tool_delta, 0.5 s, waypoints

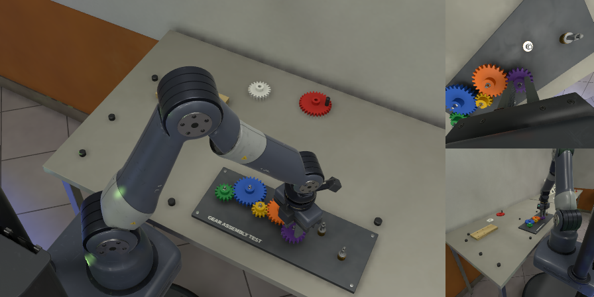R 169 1123 656, 1 100 0, 61 0 -80, 22. Base. Camera 1177, 0 78 62, 100 0 0

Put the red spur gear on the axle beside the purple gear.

R500500495500500500510
